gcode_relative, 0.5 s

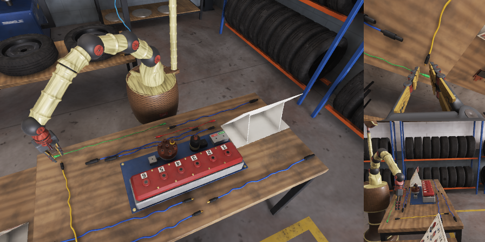R 356 -668 113, -15 -6 -99, 39 -92 0, 29. Base. Camera 1164 -356 1059, -59 30 -75, 45 90 1

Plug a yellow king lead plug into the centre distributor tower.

G91 G1 X3.1 Y-12.1 Z-55.7 A-0.5 B1.1 C-20.3 S29.2
